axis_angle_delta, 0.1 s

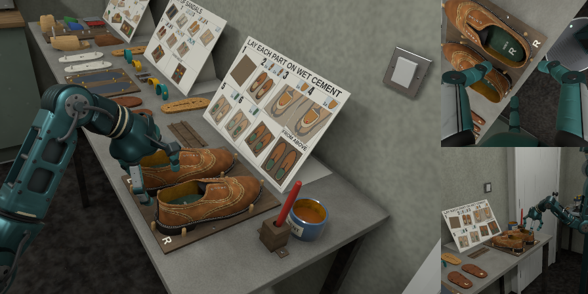R 309 -269 1030, 9 -26 -96, -27 92 -28, 91, tips 0 -53 153, 47 27 153, -47 27 153. Base. Camera -250 -236 1521, 77 -24 -59, -24 -97 9

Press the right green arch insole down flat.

position: 5.1 0.1 2.4; rotation: 0.15 -0.13 -0.98 3.6; gripper: 9.2; thumb: 0.0 0.0 0.0; index: 0.0 0.0 0.0; middle: 0.0 0.0 0.0
base: 0.0 0.0 0.0
